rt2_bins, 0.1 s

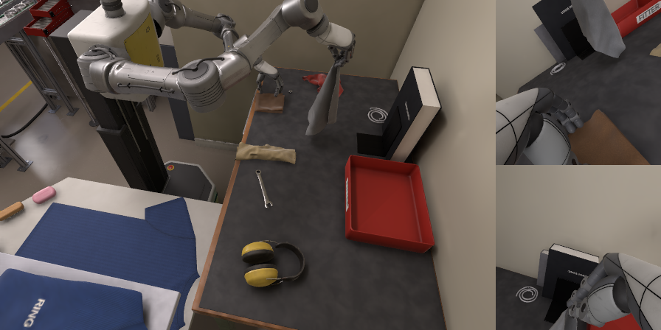R 815 -19 1311, 15 33 -93, 98 -14 11, 0, tips 18 47 135, 24 56 136, 6 53 136, -11 51 131. L 573 190 988, 3 -7 -100, -100 3 -4, 54, tips 13 -16 134, 25 -86 136, 7 -86 135, -11 -87 131. Base. Camera 689 -902 1820, -12 61 -78, 98 19 -1

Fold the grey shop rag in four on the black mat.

0 126 130 128 128 128 124 255 128 128 128 128 128 128 128 128 128 128 128 128 129 125 134 133 128 122 140 129 125 128 128 131 128 128 130 128 128 130 128 128 128 128
